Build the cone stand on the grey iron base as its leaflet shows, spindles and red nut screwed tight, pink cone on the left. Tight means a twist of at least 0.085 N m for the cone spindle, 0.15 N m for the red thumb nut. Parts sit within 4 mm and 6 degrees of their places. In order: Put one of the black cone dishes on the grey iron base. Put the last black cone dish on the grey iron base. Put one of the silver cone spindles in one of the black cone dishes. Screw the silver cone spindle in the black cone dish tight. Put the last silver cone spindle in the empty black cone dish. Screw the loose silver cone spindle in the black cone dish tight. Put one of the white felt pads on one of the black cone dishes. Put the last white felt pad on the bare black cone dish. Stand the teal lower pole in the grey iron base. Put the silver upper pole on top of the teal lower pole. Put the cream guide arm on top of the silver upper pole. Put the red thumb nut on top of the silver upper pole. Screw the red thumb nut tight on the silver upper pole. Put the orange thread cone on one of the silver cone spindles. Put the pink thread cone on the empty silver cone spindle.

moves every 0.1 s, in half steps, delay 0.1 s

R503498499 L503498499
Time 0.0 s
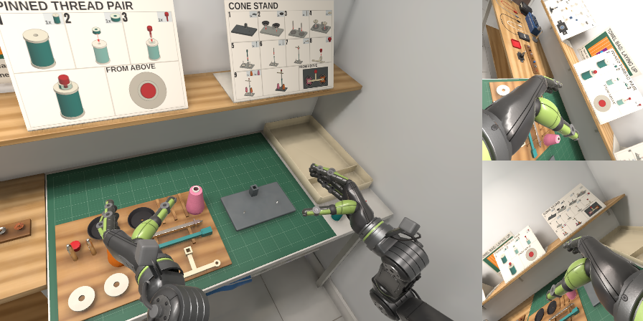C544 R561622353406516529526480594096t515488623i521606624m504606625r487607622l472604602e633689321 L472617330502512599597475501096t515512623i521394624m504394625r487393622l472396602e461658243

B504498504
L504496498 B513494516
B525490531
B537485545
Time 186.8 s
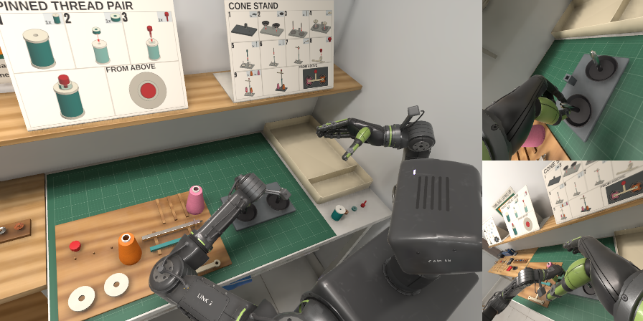C544 R586626402417542462458500591096t515488623i521606624m504606625r487607622l472604602e670675399 L536698400499600501492501400002t516466624i516442626m507455569r490458562l478459556e488673319

Lt498488497
Lt498487496i503513495
Li504513495
Lt498486497
Lt497485497i502513496
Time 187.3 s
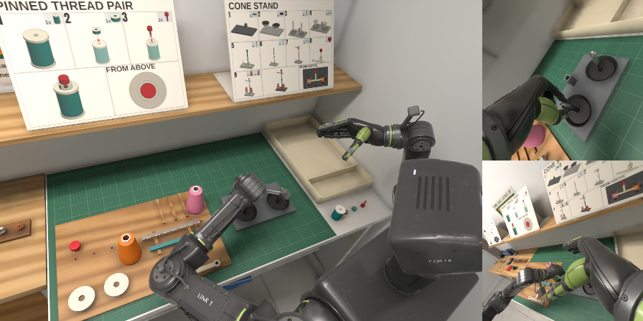C544 R586626402417542462458500591096t515488623i521606624m504606625r487607622l472604602e670675399 L536698400499600501492501400002t514466624i519442626m507455569r490458562l478459556e488673319

Li501513496
Li500513496
Lt499491498i500508498
Lt495496498i502501499
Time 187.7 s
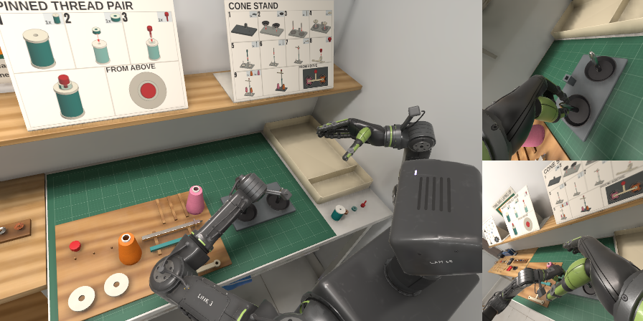C544 R587626401417542462458500591096t515488623i521606624m504606625r487607622l472604602e670675399 L537698400499600501492501400000t511464625i523447625m507455569r490458562l478459556e488673319

Lt491500499i505496500
Lt492501499i504495500
Lt499504499i499493500
Lt506506500i493493501
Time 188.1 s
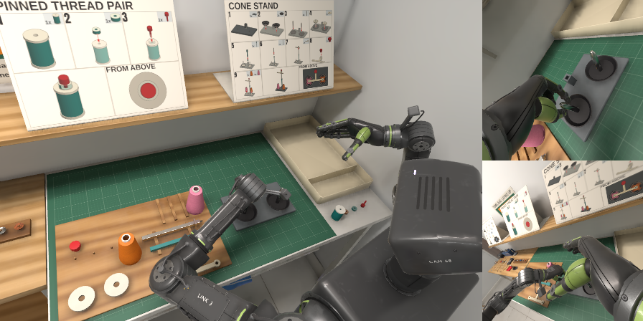C544 R586626402417542462458500591096t515488623i521606624m504606625r487607622l472604602e670675399 L536699400499600501492501400000t504464624i527444625m507455569r490458562l478459556e488674319

Lt511506500i490495500
Lt499500500i501500500
Lt501499500i499500500m500501502r500501501
Lt504500500i496498500m499501505r500500502l500500502
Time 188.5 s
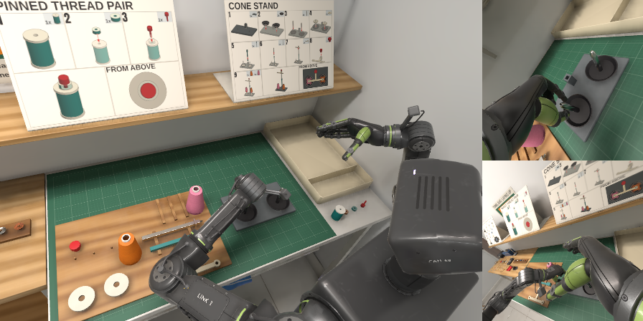C544 R586626402417542462458500591096t515488623i521606624m504606625r487607622l472604602e670675399 L536698400499600501492501400008t511470624i520438626m507455569r490458562l478459556e488674319

hold
Lt504502500i497497500r500500501
Lt501508502i499491502m500500507
Lt500520502i501483502m499490530r500501501
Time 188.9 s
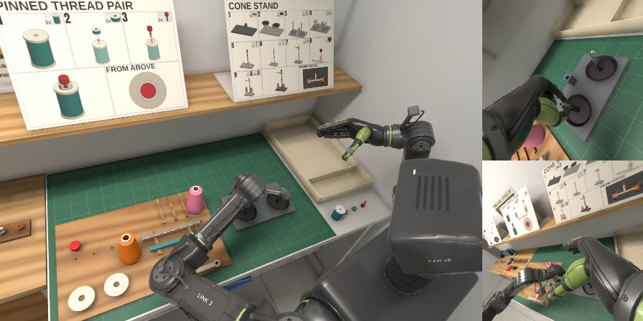C544 R586626402417542462458500591096t515488623i521606624m504606625r487607622l472604602e670675399 L536699400499600501492501400008t515470624i517436626m506456574r490458564l478459558e488674319

L499498497t500534500i502468500m498462547l500501500
Lt500534497i505472498m500448541r500501501
Li506477497m502448520r500501502l500501501
Lm502475505
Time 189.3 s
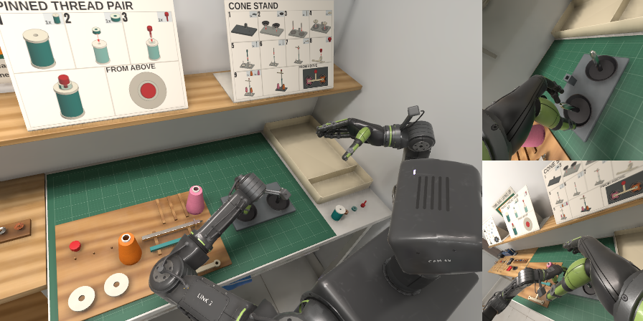C544 R586626402417542462458500591096t515488623i521606624m504606625r487607622l472604602e670675399 L536699400499600501492501400071t515501626i519406627m504425622r490459565l478460558e488674319

Lt501504499m501486499l501501501
hold
Lt500501500m500496499
L499498497502496497500t500483501i501512500m500512500
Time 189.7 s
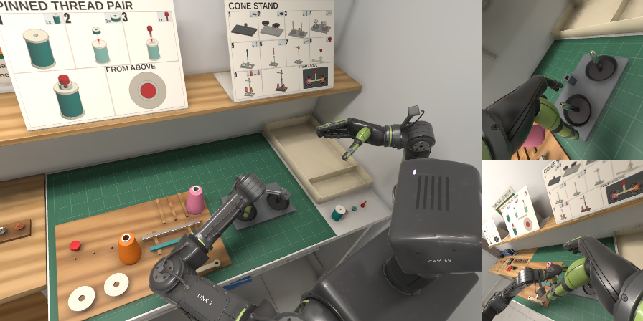C544 R586626402417542462458500591096t515488623i521606624m504606625r487607622l472604602e670675399 L536699400499600501492501400096t515512623i523396625m506395625r490460566l479461559e488674319

L498498496505490489500
L496500495508484484500i500511500m500512500
L496498495511478479500t500489500i500511500m500512500
L496500495512476474500t500485500i500513500m500512500
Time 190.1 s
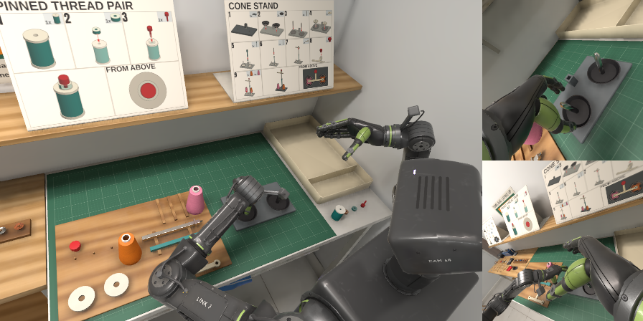C544 R586626402417542462458500591096t515488623i521606624m504606625r487607622l472604602e670675399 L536699400506600505500505400073t515496624i524408625m506407625r490460566l479461559e488676316

L496500495512476474500t500484500i500511500m500512500
L497500493511476476500i500512500m500512500
L497500493511476476500t500498500i500505500m500511500
L496502495513476475500t500499500i500505500m500505500
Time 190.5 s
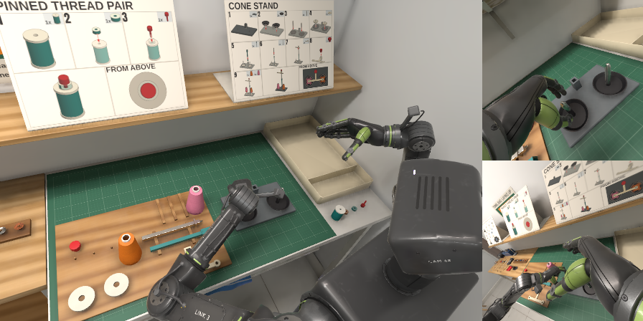C544 R586626402417542462458500591096t515488623i521606624m504606625r487607622l472604602e670675399 L536699400523596516520511403042t515480624i524423626m506421625r490460566l479461559e489683309

L496502495513476475500t500501500m500500499
L497502493512476474500t500495499i500504499m500501499r500500499l500500499
L497500493511476476500t500499500i500501500m500502500r499500500l500499500
L499502494511476476500t500495499i500503499m500504500r500499498l500500499
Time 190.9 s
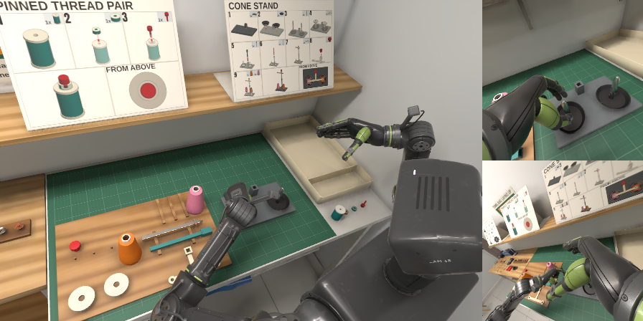C544 R586626402417542462458500591096t515488623i521606624m504606625r487607622l472604602e670675399 L536699399536588530540514409036t515479624i524428625m506427625r490460566l479461559e492691302

L499502494512476474500t500500501i500501500m500499500r500499500l500500501
L499502494513476475500t500495500i500503500m500501500r500500499l500500499
L499502494512476477500t500502501i500499501m500499501r500500501l500500501
L499500494511476476500
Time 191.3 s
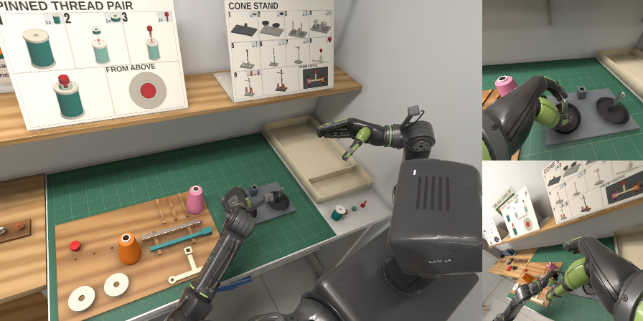C544 R586626402417542462458500591096t515488623i521606624m504606625r487607622l472604602e670675399 L535700399545577545558513420031t515476624i524430625m506428625r490459565l479461559e497698295

L499502494512476474500i500498500r500500501e535530472
L500504493512476474500
L500502493512476477500
L499500494511478479500
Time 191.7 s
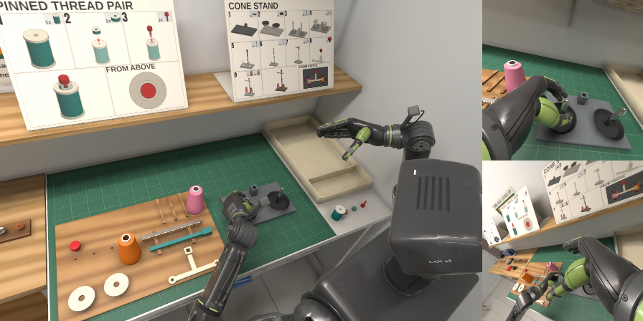C544 R586626402417542462458500591096t515488623i521606624m504606625r487607622l472604602e670675399 L535700399549564560574506433034t515477625i524429625m506428626r490460566l478461560e505705289

L499500497509484482500
L499500497505490489500
L499500497
hold
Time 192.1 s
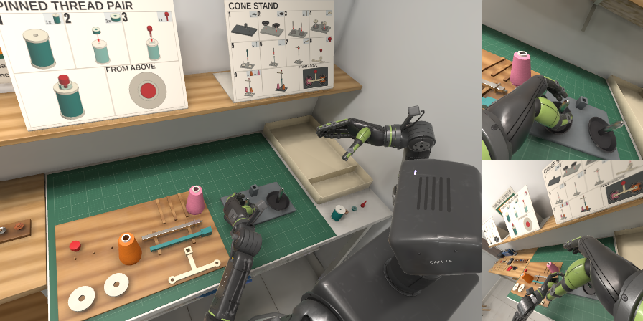C544 R587626402417542462458500591096t515488623i521606624m504606625r487607622l472604602e670675399 L535700399548553570582500443034t515477625i524429625m506428626r490460566l478461560e513710285

hold
hold
L498500496
L496500495
L496500495
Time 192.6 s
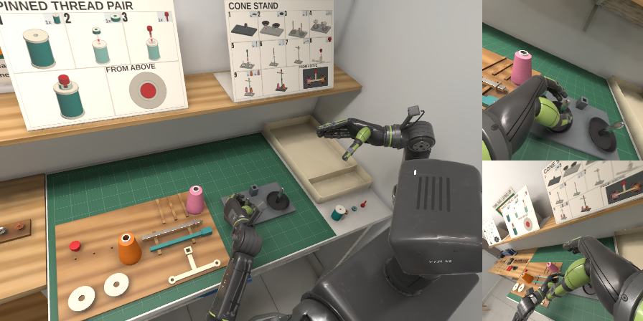C544 R587626402417542462458500591096t515488623i521606624m504606625r487607622l472604602e670675399 L535700399548553570582500443034t515477625i524429625m506428626r490460566l478461560e514710285

hold
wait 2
Lt500493500i500505500m500506500
hold
Li500505500m500506500
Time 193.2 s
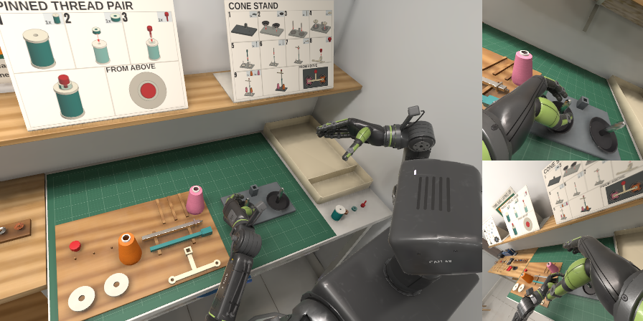C544 R587626402417542462458500591096t515488623i521606624m504606625r487607622l472604602e670675399 L535701398548553570582500443032t515476625i524430625m506429626r490460566l478461560e513710284

Lt500495500i500505500m500506500
Lt500495500i500505500m500506500
Lt500495500i500505500m500506500
Lt500494500i500505500m500506500
